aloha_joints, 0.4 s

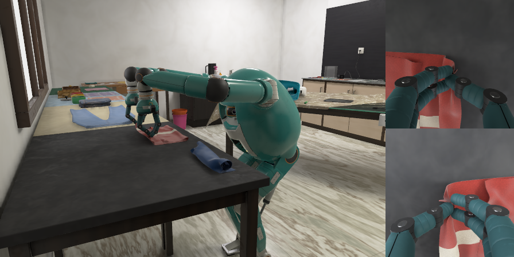R joints 124 49 -77 73 100 -96 -128, 601 -110 888, -3 -1 -100, -100 0 3, 0, tips 0 -4 140, 12 9 145, -12 9 145. L joints 119 52 -69 75 -84 100 51, 602 138 888, -4 0 -100, 100 1 -4, 0, tips 0 2 140, 12 -4 144, -12 -6 145. Torso joints 336. Base. Camera 889 1279 1188, -38 -90 -24, -92 39 -2
[2.079, 0.907, -1.208, 1.308, -1.469, 1.745, 0.890, 0.00, 0.000, 0.002, 0.140, 0.012, -0.004, 0.144, -0.012, -0.006, 0.145, 2.169, 0.859, -1.345, 1.279, 1.752, -1.673, -2.230, 0.00, 0.000, -0.004, 0.140, 0.012, 0.009, 0.145, -0.012, 0.009, 0.145, 0.336, 0.000, 0.000, 0.000]

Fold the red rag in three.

[2.096, 1.051, -1.163, 1.656, -1.502, 1.703, 1.095, 0.00, 0.000, -0.019, 0.126, 0.012, 0.014, 0.134, -0.012, 0.015, 0.133, 2.204, 1.005, -1.304, 1.632, 1.699, -1.631, -2.012, 0.00, 0.000, 0.017, 0.127, 0.012, -0.012, 0.134, -0.012, -0.012, 0.134, 0.336, 0.000, 0.000, 0.000]
